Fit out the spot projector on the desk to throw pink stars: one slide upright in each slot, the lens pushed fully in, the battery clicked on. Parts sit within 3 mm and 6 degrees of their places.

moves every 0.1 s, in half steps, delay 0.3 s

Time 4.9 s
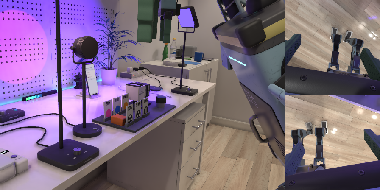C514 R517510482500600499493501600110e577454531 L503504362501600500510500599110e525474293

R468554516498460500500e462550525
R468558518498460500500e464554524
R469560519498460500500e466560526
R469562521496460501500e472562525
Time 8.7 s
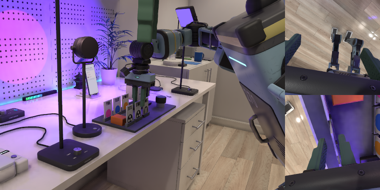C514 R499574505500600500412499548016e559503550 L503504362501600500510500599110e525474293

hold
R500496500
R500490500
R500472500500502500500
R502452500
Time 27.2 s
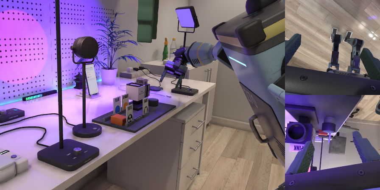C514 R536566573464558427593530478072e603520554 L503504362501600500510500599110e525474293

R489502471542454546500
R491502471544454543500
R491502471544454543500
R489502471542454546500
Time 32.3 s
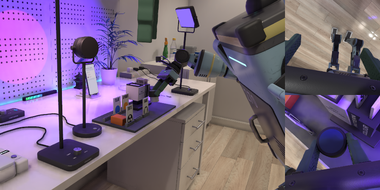C514 R516573545444575465472523593048e620543543 L503504362501600500510500599110e525474293

R510490533461552460500
R510488533463552460500
R510488533463552462500
R510490533463552462500
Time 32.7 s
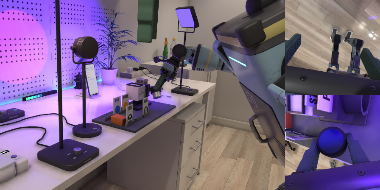C514 R519571552452580463518550585048e617536547 L503504362501600500510500599110e525474293

R510488533461552462500
R509488531461552462500
R509488531463552460500
R507488531463552460500
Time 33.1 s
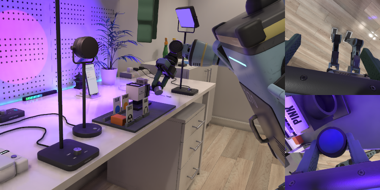C514 R521569559460581458562558553048e612531550 L503504362501600500510500599110e525474293

R507486531463554462500
R507486531463554462500
R507486531463552462500
R505488530466548465500
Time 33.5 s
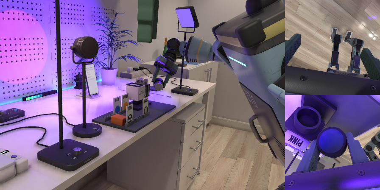C514 R523566566466579449590544507048e606525552 L503504362501600500510500599110e525474293

R505490528468542469500
R504490522476532476500
R502494514485522484500
R501498506492512491500
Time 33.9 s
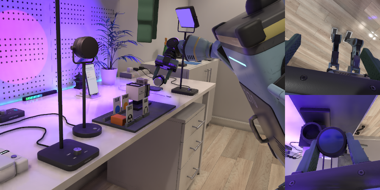C514 R524563572466573441592515464048e601521554 L503504362501600500510500599110e525474293

R500498502
hold
R500500500500500500500
hold
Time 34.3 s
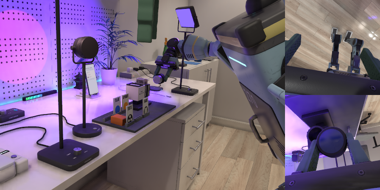C514 R525562575465571439587500451048e598519555 L503504362501600500510500599110e525474293

R498504500
R492510503
R483520507498500500500
R471530511
R464538514498500498500
R460542515
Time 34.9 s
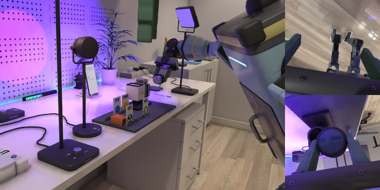C514 R524563575465571439587500451048e597518555 L503504362501600500510500599110e525474293

R463536508
R471524497
R478512488
R482504479
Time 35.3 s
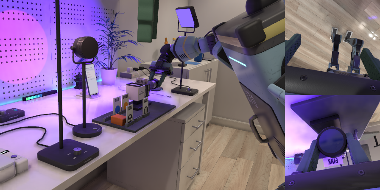C514 R517571578466570437587499451048e583510555 L503504362501600500510500599110e525474293

R486500476
R485496470
R482496465
R481496469
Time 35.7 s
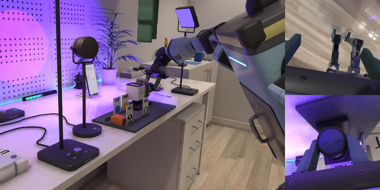C514 R513574576466571438587499450048e578509555 L503504362501600500511500599110e524474293

R486496476
R486496478
hold
hold
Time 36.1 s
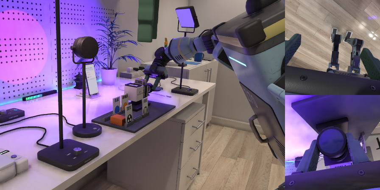C514 R511574573466572439587499450048e580509555 L503504362501600500511500599110e524474293

hold
hold
R494496491
R495496495496498503500
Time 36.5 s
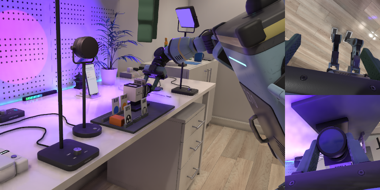C514 R510574572466571439587499451048e580509555 L503504362501600500510500599110e525474293

R498494502
R501492508498498502500
R504496510
R506496509
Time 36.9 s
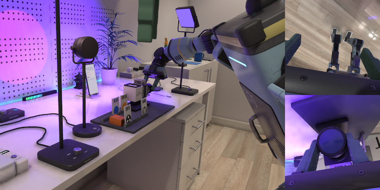C514 R510574572466571438587499451048e580509555 L503504362501600500510500599110e525474293

hold
hold
hold
hold
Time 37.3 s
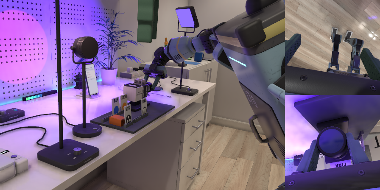C514 R511573574466570437588499452048e578509555 L503504362501600500510500599110e525474293

R500500498
R499498494
R499498492
R499498492
R496500490
R493500485
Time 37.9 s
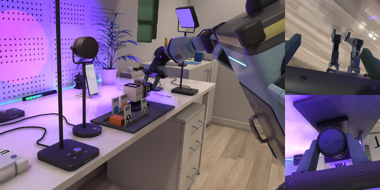C514 R510573573466570437588499452048e579509555 L503504362501600500510500599110e525474293

R491498483
R491498481
R491498481500500502500
R493498483
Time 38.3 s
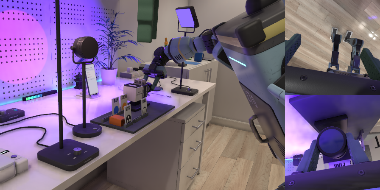C514 R509573571466570438587499452048e580509555 L503504362501600500510500599110e525474293

R494498487
R496498490
hold
R499498496
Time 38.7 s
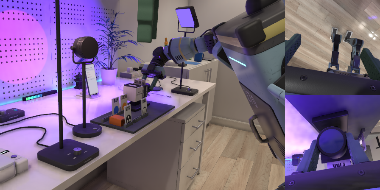C514 R507573567465571438587500451048e583509555 L503504362501600500510500599110e525474293

hold
hold
R500500500500500500500
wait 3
R500500498500500500516
hold
hold
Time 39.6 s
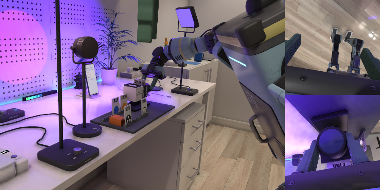C514 R507573567465571438587500451048e583510555 L503504362501600500510500599110e525474293

hold
R503500504
R503498508
R509498515
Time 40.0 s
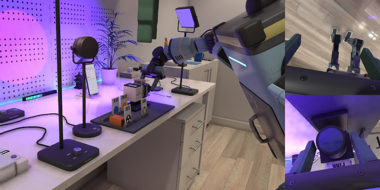C514 R507573566465571438587500451064e583510555 L503504362501600500510500599110e525474293

R515500528498498500500
R522496537500496500500
R529486540506490501500
R536472534512480502500
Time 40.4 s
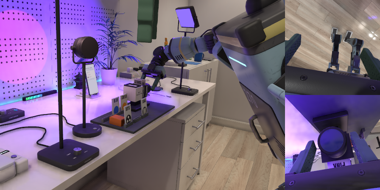C514 R508573569465571438587500451064e583510555 L503504362501600500510500599110e525474293

R542452519519466505500
R545436503526454508500
R539430481532446509500
R524436463534446506500
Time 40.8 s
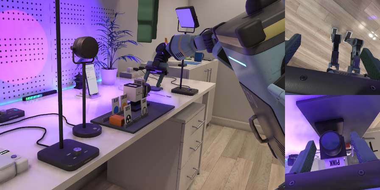C514 R515569576471574439592504461064e580508555 L503504362501600500510500599110e525474293

R503454445532452507500
R484472428527456506500
R467488414521462505500
R458496406519466505500
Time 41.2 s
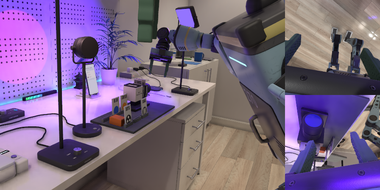C514 R521555571488585449599514500064e590511556 L503504362501600500510500599110e525474293

R453502402519468505500
R451502403519468505500
R451502403517468505500e453450496
R451502403517466505500
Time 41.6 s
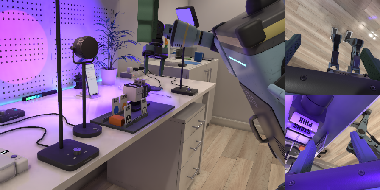C514 R514553553497593462594515530064e590511556 L503504362501600500510500599110e525474293

R451502403517466505500
R449500403517468505500
R449502401517468505500
R449502403517468505500
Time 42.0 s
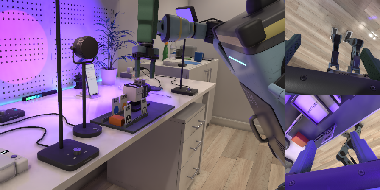C514 R503553533501597476583512554064e580500554 L503504362501600500510500599110e525474293

R451502405517468505500
R455508412517472505500
R461522424513478504500e427476454
R468536441509484503500e439494462
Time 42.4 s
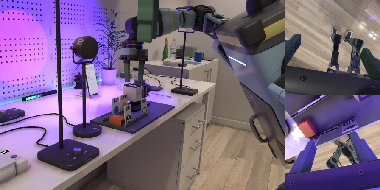C514 R492553512502599490567506574064e563486547 L503504362501600500510500599110e525474293

R477552457505490503500e451508472
R483558470
R488556480
R491548485
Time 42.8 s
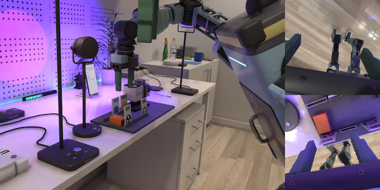C514 R484558497500600500555500584064e547480537 L503504362501600500510500599110e525474293

R494534489500500500500
R497520494
hold
hold
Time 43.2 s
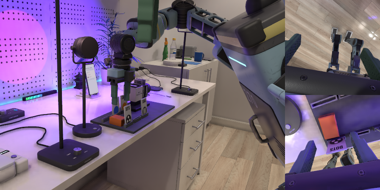C514 R482570493500600500554500584064e540483533 L503504362501600500510500599110e525474293

hold
R500500500
R500500500500500500488
R500506500
R500512498
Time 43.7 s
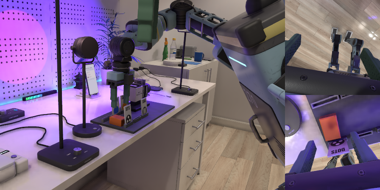C514 R482571493500600500554500584064e538484533 L503504362501600500510500599110e525474293

R500524498
R497536496
R499546496498498500500
R499548496
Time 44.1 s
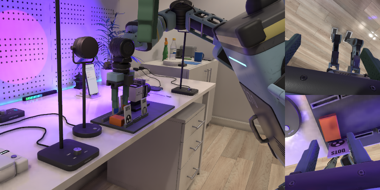C514 R482572492500600500554500584052e538485532 L503504362501600500510500599110e525474293

R500544498
R500534498
R500524500
R500514500
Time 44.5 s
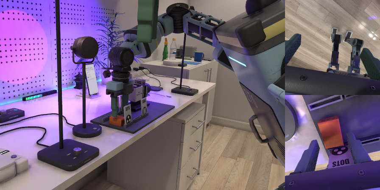C514 R481581492500600500553500585052e535488531 L503504362501600500510500599110e525474293

R500506500
R500502500
hold
hold
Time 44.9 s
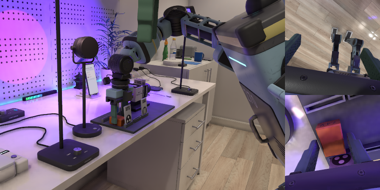C514 R481587492500600500553500585052e533491531 L503504362501600500510500599110e525474293

R500500500500500500460
R500500500500500500460
R500500500500500500460
R500500500500500500490
R500498500500500500490
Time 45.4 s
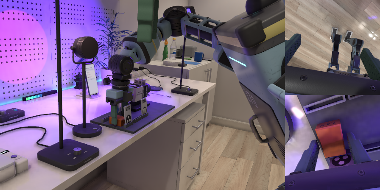C514 R481587492500600500553500585046e533491531 L503504362501600500510500599110e525474293

R500492500500500500490
R500480500
R500458502
R501436504
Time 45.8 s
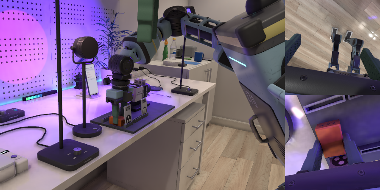C514 R481587492500600500553500585037e533491531 L503504362501600500510500599110e525474293

R504416510
R508402513502500498500e537466516
R509396519
R511400527
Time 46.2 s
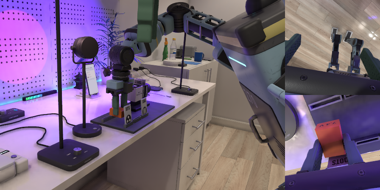C514 R482577492500600499553501585037e536487532 L503504362501600500510500599110e525474293

R513418540
R513442553
R514472569500500500500
R516496581500498500500
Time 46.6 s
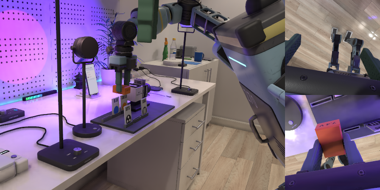C514 R484555497500600500553500585037e545480535 L503504362501600500510500599110e525474293

R517510588
R515512591502498500500
R513512591502498502500
R515514591502496502500
